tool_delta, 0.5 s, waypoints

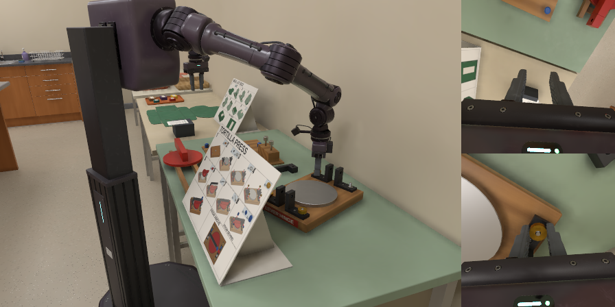R 304 517 1118, 0 100 0, 27 0 96, 25. L -168 297 1622, -1 100 0, -83 -1 -56, 35. Base. Camera 1396, -1 37 93, 100 2 0

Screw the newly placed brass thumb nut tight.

R500499499500500499510 L500501500500500500500 B500500500
